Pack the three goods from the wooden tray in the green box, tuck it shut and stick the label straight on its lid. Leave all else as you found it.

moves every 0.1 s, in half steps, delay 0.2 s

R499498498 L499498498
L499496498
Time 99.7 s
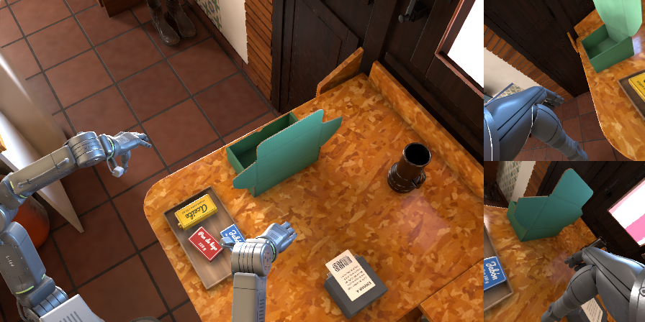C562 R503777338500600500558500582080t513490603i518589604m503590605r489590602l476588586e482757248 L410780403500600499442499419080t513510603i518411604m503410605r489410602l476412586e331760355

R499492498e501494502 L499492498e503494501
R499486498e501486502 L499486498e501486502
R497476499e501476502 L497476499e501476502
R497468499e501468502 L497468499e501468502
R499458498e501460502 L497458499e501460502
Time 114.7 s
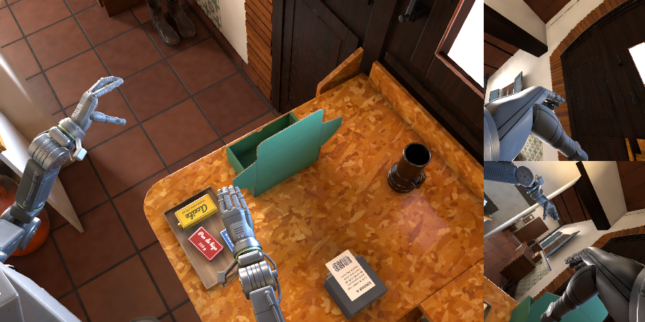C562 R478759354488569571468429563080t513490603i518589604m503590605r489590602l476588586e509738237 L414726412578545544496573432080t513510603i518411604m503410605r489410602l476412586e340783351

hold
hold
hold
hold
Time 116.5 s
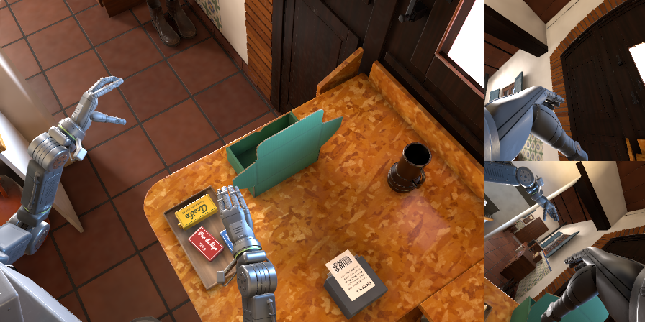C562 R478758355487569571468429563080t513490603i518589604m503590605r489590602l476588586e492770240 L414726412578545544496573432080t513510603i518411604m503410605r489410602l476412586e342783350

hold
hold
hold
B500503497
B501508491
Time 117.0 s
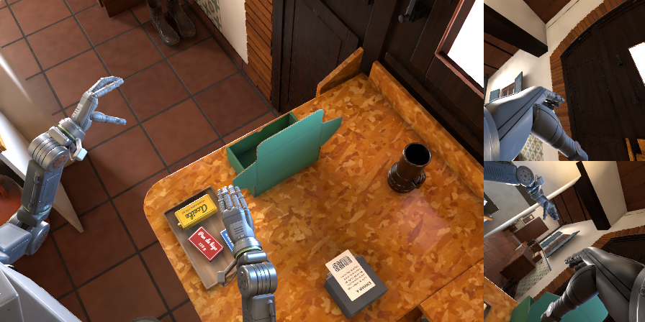C562 R478758355488569571468429563080t513490603i518589604m503590605r489590602l476588586e490772241 L414726412578545544496573432080t513510603i518411604m503410605r489410602l476412586e342783350

B502514485
B503520479
B503525473
B504530467
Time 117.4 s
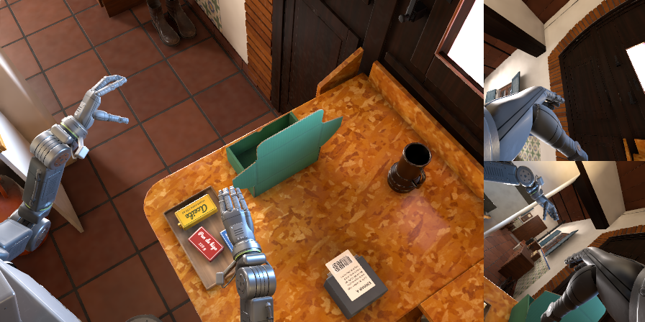C562 R478758354490569572470429564080t513490603i518589604m503590605r489590602l476588586e488772240 L416726413579545542494573432080t513510603i518411604m503410605r489410602l476412586e341783353

B505535462
B506540457
B507544452
B508548448
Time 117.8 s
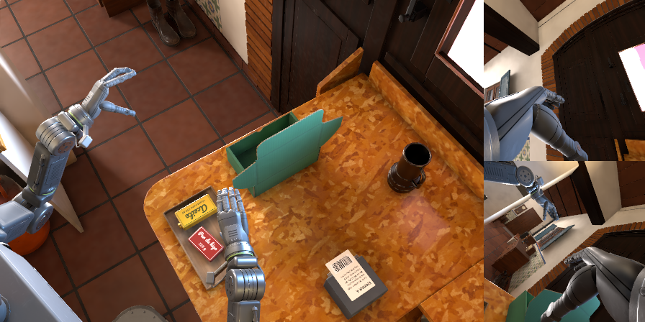C562 R477758353497569572476429567080t513490603i518589604m503590605r489590602l476588586e476772239 L421726419583545534487573433080t513510603i518411604m503410605r489410602l476412586e341783365

B509552443
B509556439
B510559435
B511562432
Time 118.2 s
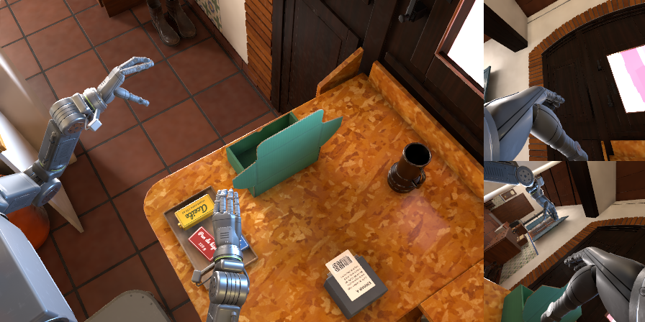C562 R475758353509569572487429570080t513490603i518589604m503590605r489590602l476588586e457772240 L430726426587545520477573436080t513510603i518411604m503410605r489410602l476412586e343783385

B512565429
R498500501 B512567427
B512569425
B513570423
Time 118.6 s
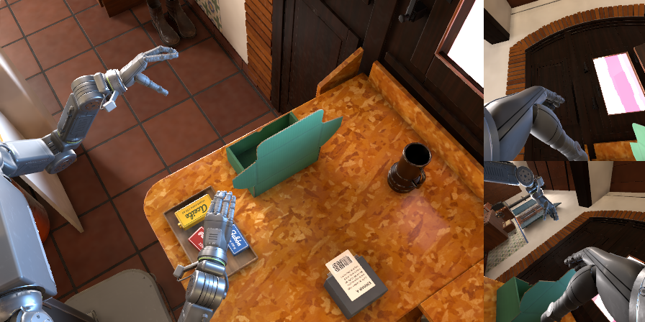C562 R473758352523569568502429571080t513490603i518589604m503590605r489590602l476588586e433772245 L444726433589545502464573442080t513510603i518411604m503410605r489410602l476412586e350783410

B513571422
B513571422
B513571422
B514571422
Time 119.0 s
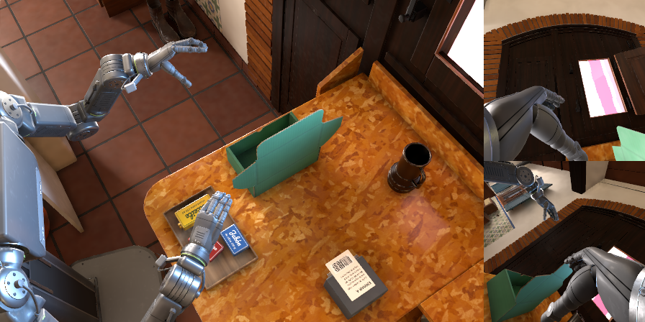C562 R470758352538569561518429569080t513490603i518589604m503590605r489590602l476588586e407772257 L460726438587545482452573452080t513510603i518411604m503410605r489410602l476412586e363783436

B513571423
B513569424
B512567426
B512565428
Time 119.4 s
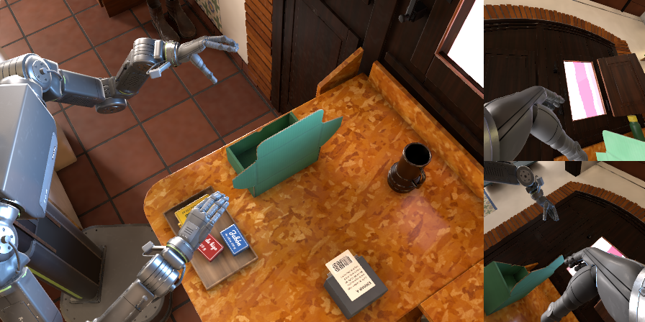C562 R468758353551569551533429563080t513490603i518589604m503590605r489590602l476588586e385772274 L478726438581545462442573464080t513510603i518411604m503410605r489410602l476412586e383783459

B511563431
B511561434
B510557438
B509554441
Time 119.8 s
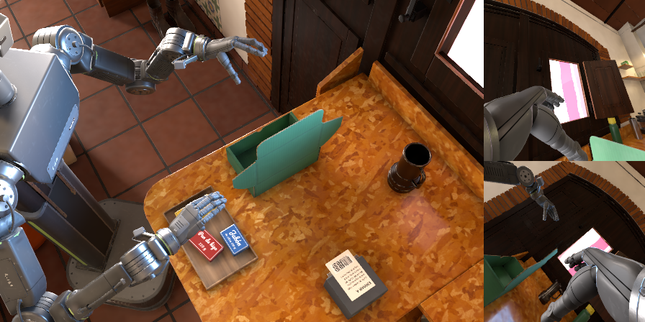C562 R466758353561569539545429555080t513490603i518589604m503590605r489590602l476588586e368772294 L493726435571545446436573477080t513510603i518411604m503410605r489410602l476412586e405783475

B508550445
B507546450
B506541456
B505536461
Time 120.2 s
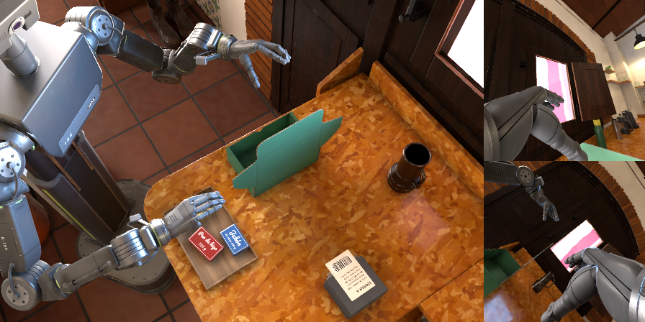C562 R464758355566569528554430546080t513490603i518589604m503590605r489590602l476588586e357772314 L506726430561545435433573488080t513510603i518411604m503410605r489410602l476412586e426783485

B505531465
B504526471
B503521477
B502516483
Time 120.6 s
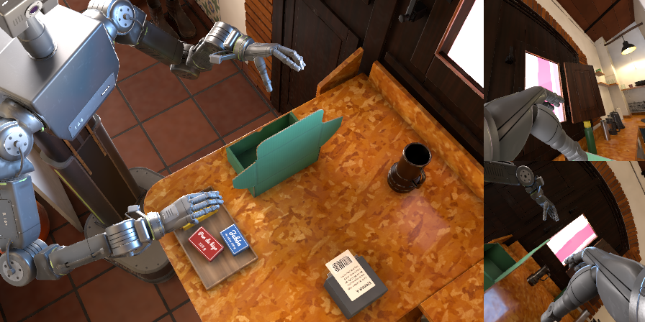C562 R463758355569569521559430540080t513490603i518589604m503590605r489590602l476588586e352772328 L513726426553545428432573495080t513510603i518411604m503410605r489410602l476412586e441783490

B501511489
B500505495
B500504496
B501510491
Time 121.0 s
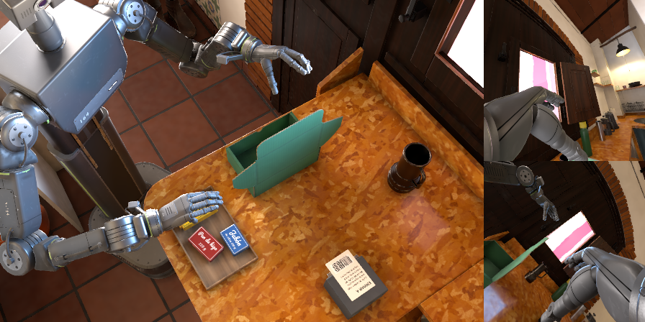C562 R463758356570569518560430537080t513490603i518589604m503590605r489590602l476588586e350772334 L516726424550545426432573499080t513510603i518411604m503410605r489410602l476412586e448783491

B502520483
B503530475
B504538468
B505546461
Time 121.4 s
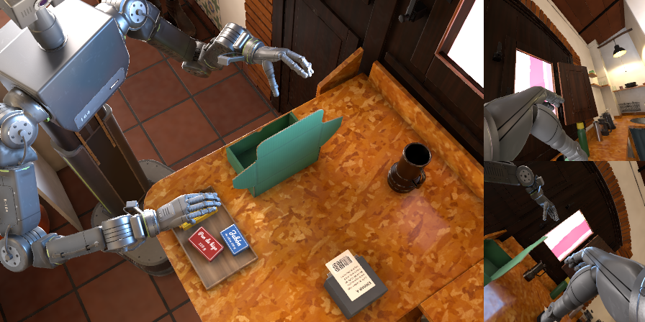C562 R462759355571569515561429535080t513490603i518589604m503590605r489590602l476588586e350772338 L517725422547545424432573501080t513510603i518411604m503410605r489410602l476412586e452783492

B506552456
B507557451
B507561447
B508564445
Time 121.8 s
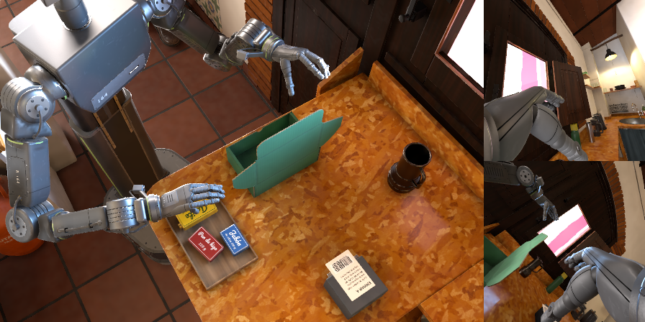C562 R464758362572569507565429527080t513490603i518589604m503590605r489590602l476588586e350772355 L527726421538545419432573509080t513510603i518411604m503410605r489410602l476412586e468783497

B508566444
B509567443
B508566444
B508563446
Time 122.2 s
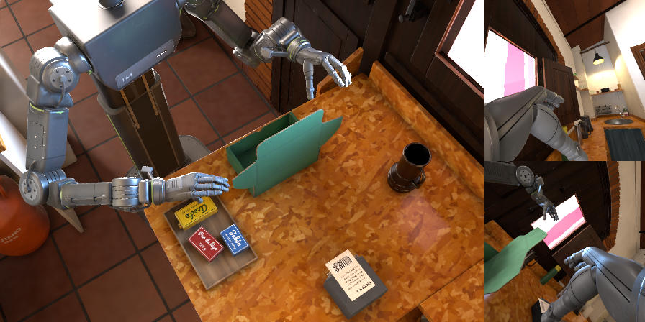C562 R468758369572569493569429515080t513490603i518589604m503590605r489590602l476588586e355772386 L540726416522545414435573521080t513510603i518411604m503410605r489410602l476412586e499783501

B507559449
B507555453
B506549458
B505542464
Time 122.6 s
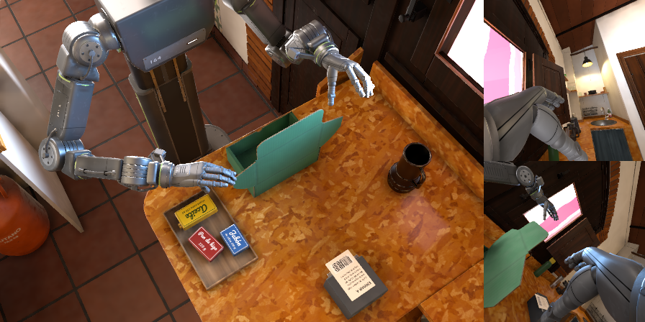C562 R472758373570569484571430505080t513490603i518589604m503590605r489590602l476588586e361772403 L550726410510545411439573530080t513510603i518411604m503410605r489410602l476412586e517783501

B503534471
B502525479
B501516486
hold
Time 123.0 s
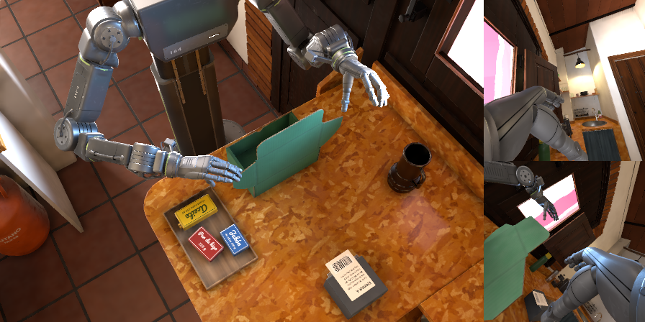C562 R475758376568569477571430498080t513490603i518589604m503590605r489590602l476588586e368772418 L556726405501545411442573536080t513510603i518411604m503410605r489410602l476412586e534783498

hold
hold
hold
hold
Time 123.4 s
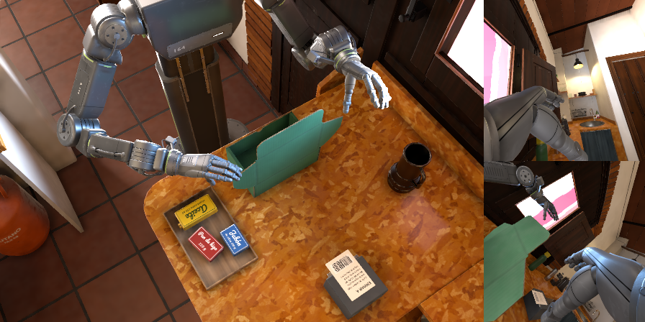C562 R474758376568569476571429497080t513490603i518589604m503590605r489590602l476588586e369772422 L556726404500545411443573537080t513510603i518411604m503410605r489410602l476412586e538783497

hold
R497508499499496504500t500505501i500495501m500495500r500495500l500497502
R490520491499488511500t500510501i500490501m500489500r500489500l500492504
R482540479497478522500t500508502i500495501m500496500r500494500l500495503
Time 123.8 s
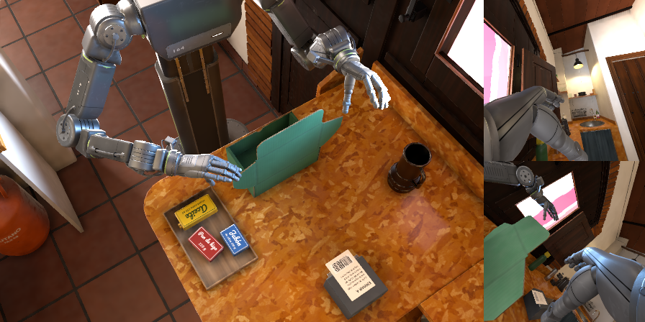C562 R475759376568569476571430497080t513491604i518588605m503589605r490589602l476587586e369772422 L557726404500545411443573537080t513510603i518411604m503410605r489410602l476412586e538783497

R475560468496468531500t500522502i500489502m500493500r500494500l500495502
R468574460494458538500t500502500i500498500m500497500l500499500
R464584457494452544500t500513500i500493500m500495500l500498501
R463588458494450546500t500491498i500504499m500499500
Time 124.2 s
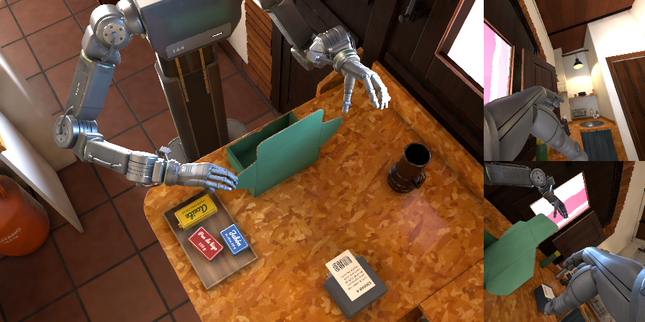C562 R472766373562577482579438507061t513506606i518578607m503581605r490581602l476581589e369769419 L556726404500545411443573537080t513510603i518411604m503410605r489410602l476412586e538783497

R461590460494450546500t500500499i500501500m500498500
R459592461493448549500t500492499i500503499m500501500e550458443
R458592463493448549500e553446438
R458592463493448549500m500501500e557436437
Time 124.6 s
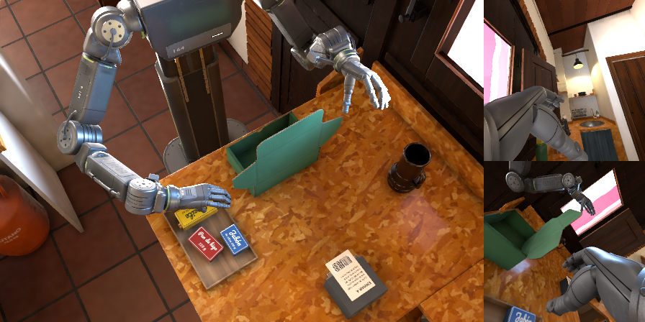C562 R466781366545589494586459531061t513504605i518578606m503578605r490579602l476580590e375765411 L556726404500545411443573537080t513510603i518411604m503410605r489410602l476412586e538783497

R459592465493450549500e564434440
R463590470494452546500e569426443
R466584475493456542500e575426447
R472568480493464536500e571436459
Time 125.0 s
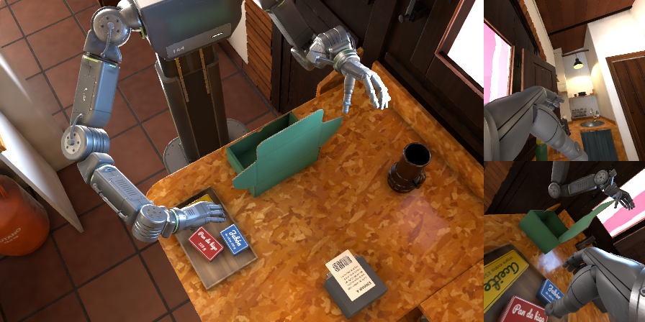C562 R459796361521598501581482556066t513500605i518579605m503579605r490579602l476580590e383756402 L556726404500545411443573537080t513510603i518411604m503410605r489410602l476412586e538783497

R478550486494474527500e561454473
R485528492e541472484
hold
hold
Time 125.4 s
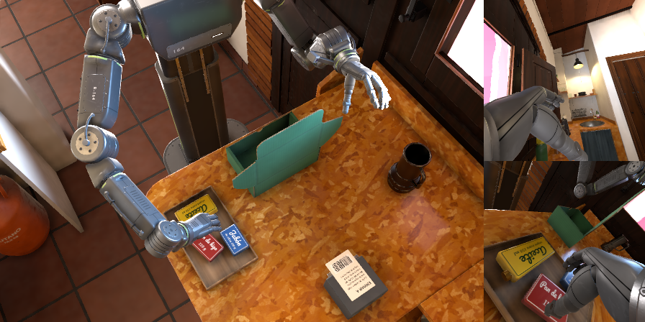C562 R454807358503600501570498571066t513500605i518579605m503579605r490579602l476580590e394746395 L556726404500545411443573537080t513510603i518411604m503410605r489410602l476412586e538783497

hold
hold
hold
R500506500
R501514497
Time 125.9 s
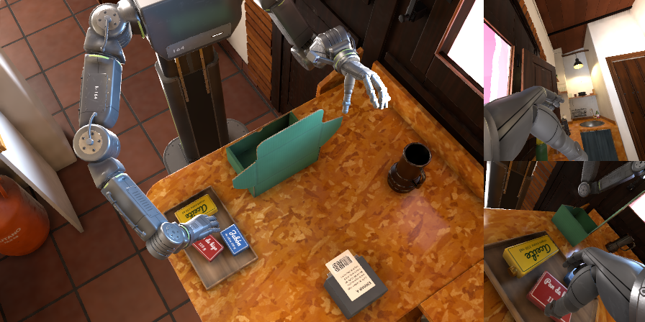C562 R454808357500600500569500573066t513500605i518579605m503579605r490579602l476580590e396744394 L556726404500545411443573537080t513510603i518411604m503410605r489410602l476412586e538783498

R500530494500502500500e530506501
R500540494e537504498
R500546494e542506501
R499544496498502501500e539510504
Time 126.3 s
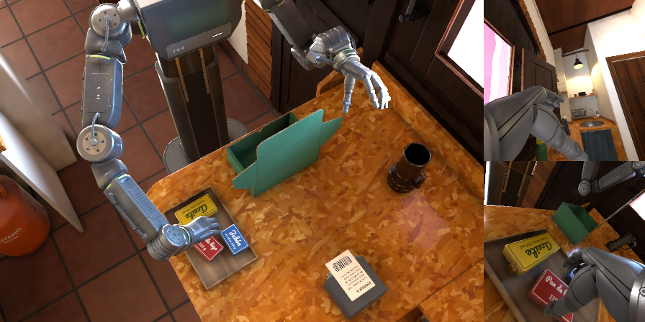C562 R454812356500600501569499572066t513500605i518579605m503579605r490579602l476580590e399745394 L556726404500545411443573537080t513510603i518411604m503410605r489410602l476412586e538783497

R500534500e531512504
R499524503
hold
hold
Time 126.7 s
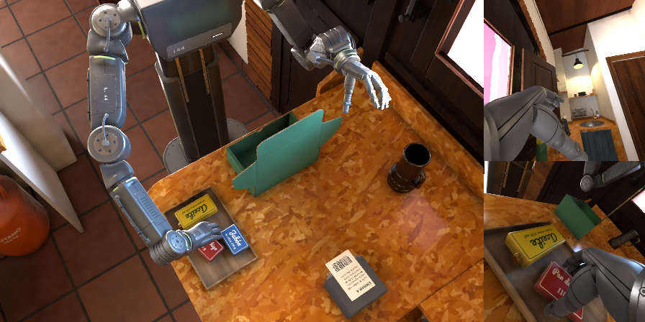C562 R454818355500600500570500572066t513500605i518579605m503579605r490579602l476580590e404747395 L556726404500545411443573537080t513510603i518411604m503410605r489410602l476412586e538783497

hold
Rt500502500i500496500m500497500r500498500l501498501
Rt500504500i500494500m500495500r500495500l501496502
Rt500504500i500494500m500495500
Rt500504500i500494500m500495500r500495500l500496501
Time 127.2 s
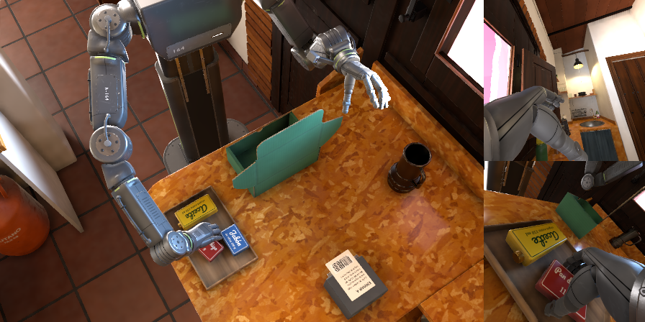C562 R454819355500600500570500572063t513501605i518577605m503577605r490578602l477579590e404747395 L556726404500545411443573537080t513510603i518411604m503410605r489410602l476412586e538783497

Rt500504500i500499500m500495500r500495500l500494500
Rt500499500m500495500r500495500
Rt500502500i500498500m500500499r500494500l500495500
Rt500508500i500495500m500499500r500499500
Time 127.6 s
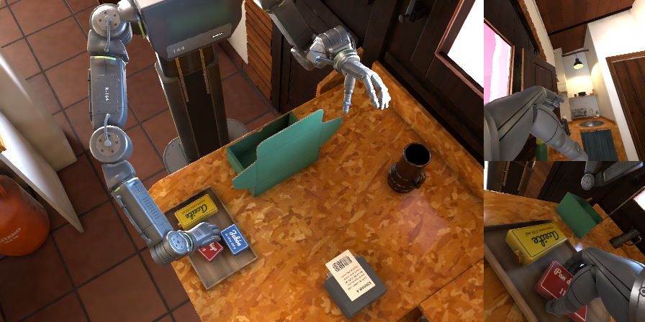C562 R454819355500600500570500572056t513504605i518572605m503572605r490572602l477571592e404747395 L556726404500545411443573537080t513510603i518411604m503410605r489410602l476412586e538783497

Rt500515500i500493500
Rt500515500i500493500m500497500r500498500
Rt500514499i500492499m500495499
Ri500491500l500499500
hold
